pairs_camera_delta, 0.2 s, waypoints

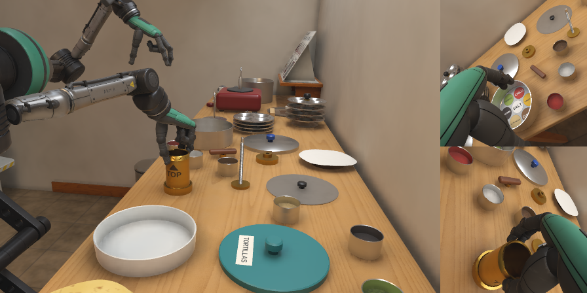R -114 20 860, 0 94 33, 62 -26 74, 52, tips 6 14 123, 25 78 125, 7 83 125, -10 43 56, -22 42 51. L -220 -267 1080, -2 95 31, -99 -6 11, 96, tips 15 12 123, 23 -106 124, 6 -106 125, -10 -39 68, -21 -38 62. Base. Camera 384, 2 -95 -31

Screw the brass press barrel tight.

R: position x=+1 y=-1 z=-1 rotation rx=-0.5 ry=-0.5 rz=-0.1 grip=+1 thumb thumb_x=+0 thumb_y=+0 thumb_z=+0 index index_x=+0 index_y=+0 index_z=+0 middle middle_x=+0 middle_y=+0 middle_z=+0 ring ring_x=+0 ring_y=-1 ring_z=+0 little little_x=+0 little_y=+0 little_z=+0 | L: position x=+0 y=+0 z=+0 thumb thumb_x=+0 thumb_y=+0 thumb_z=+0 index index_x=-1 index_y=+0 index_z=+0 middle middle_x=+0 middle_y=+0 middle_z=+0 ring ring_x=+0 ring_y=+0 ring_z=-1 little little_x=+0 little_y=+0 little_z=-1 | base forward=+0 left=+0 turn_left=+0.0
